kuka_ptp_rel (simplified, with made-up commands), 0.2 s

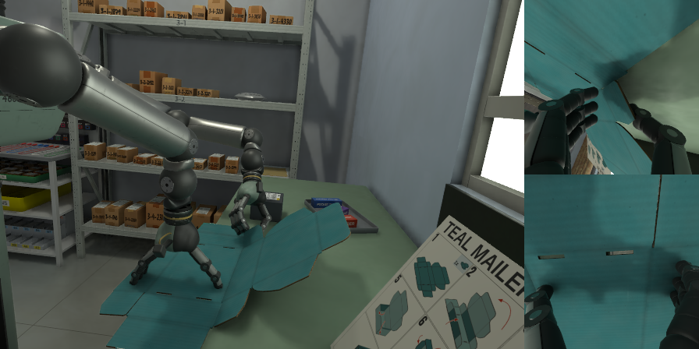R joints 89 17 -115 90 -65 -2 -17, 518 -77 805, 1 0 -100, -100 1 -1, 126, tips 0 -92 134, 23 91 135, 0 91 135, -23 91 135. L joints 57 34 -54 58 -72 8 -44, 650 166 846, 12 -66 -74, 84 47 -29, 40, tips 0 30 144, 23 -28 146, 0 -28 146, -23 -28 146. Torso joints 742. Base. Camera 738 -709 1218, -8 97 -23, 99 9 7

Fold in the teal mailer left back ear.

R: PTP_REL {A1 0.04, A2 0.02, A3 0.01, A4 0.00, A5 -0.01, A6 0.05, A7 -0.02}
R: SET_thumb({thumb_x 0.0, thumb_y 2.7, thumb_z 1.0})
R: SET_index({index_x 0.0, index_y -1.8, index_z 0.1})
R: SET_middle({middle_x 0.0, middle_y -2.1, middle_z 0.7})
R: SET_ring({ring_x 0.0, ring_y -1.1, ring_z 0.2})
L: PTP_REL {A1 2.37, A2 1.91, A3 -4.61, A4 6.92, A5 0.13, A6 -3.49, A7 1.41}
L: GRIP(10.2)
L: SET_thumb({thumb_x 0.0, thumb_y -9.5, thumb_z -4.1})
L: SET_index({index_x 0.0, index_y 4.3, index_z -1.2})
L: SET_middle({middle_x 0.0, middle_y 4.3, middle_z -1.2})
L: SET_ring({ring_x 0.0, ring_y 4.3, ring_z -1.2})
